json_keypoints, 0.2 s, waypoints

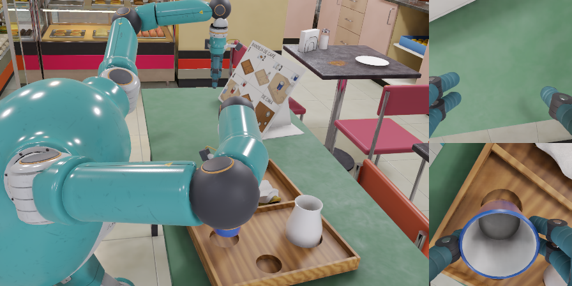R 402 -44 903, 0 1 -100, 51 86 1, 61, tips 0 -42 145, 12 36 147, -12 37 146. L 341 572 994, 0 1 -100, 0 -100 -1, 85, tips 0 52 145, 12 -51 147, -12 -50 147. Base. Camera 373 -799 1466, -1 88 -47, 100 5 6
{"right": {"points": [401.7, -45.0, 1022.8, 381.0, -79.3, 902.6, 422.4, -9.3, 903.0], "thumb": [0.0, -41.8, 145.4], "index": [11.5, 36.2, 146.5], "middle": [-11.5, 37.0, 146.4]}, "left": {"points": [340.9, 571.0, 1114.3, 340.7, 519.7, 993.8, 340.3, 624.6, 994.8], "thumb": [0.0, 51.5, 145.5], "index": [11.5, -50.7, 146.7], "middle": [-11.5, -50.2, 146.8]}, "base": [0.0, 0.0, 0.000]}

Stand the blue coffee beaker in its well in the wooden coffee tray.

{"right": {"points": [400.5, -42.9, 1004.9, 383.5, -70.6, 884.7, 417.5, -13.1, 885.2], "thumb": [0.0, -26.9, 143.5], "index": [11.5, 25.0, 144.7], "middle": [-11.5, 24.2, 144.5]}, "left": {"points": [340.8, 570.3, 1114.4, 340.6, 518.7, 993.9, 340.2, 624.2, 994.9], "thumb": [0.0, 52.1, 146.1], "index": [11.5, -50.1, 146.8], "middle": [-11.5, -51.1, 146.8]}, "base": [-0.2, 0.3, 0.000]}
